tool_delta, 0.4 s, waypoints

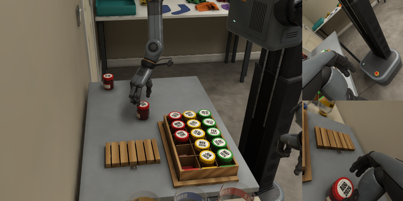R -36 688 1114, 0 100 -1, -61 -1 -79, 63, tips 16 7 123, 27 86 125, 6 87 125, -13 40 66. L 443 665 698, 0 100 0, 13 0 -99, 60, tips 16 -8 124, 27 -85 125, 6 -85 125, -13 -40 67. Camera 793, 0 53 85, 100 0 0

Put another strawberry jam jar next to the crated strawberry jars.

R501499523500500500499t501501500i500499500m500499500r500500500 L500500500500500500501t500500500i500500500m500500500r500500500
